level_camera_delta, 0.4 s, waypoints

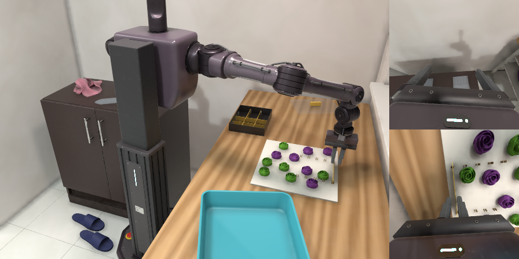R 550 741 1075, 0 100 0, -93 0 37, 15. L -175 576 1886, 22 66 72, 88 18 -44, 110. Base. Camera 809, -1 48 88, 100 2 0

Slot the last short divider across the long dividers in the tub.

R496534502 L500500500 B500500500
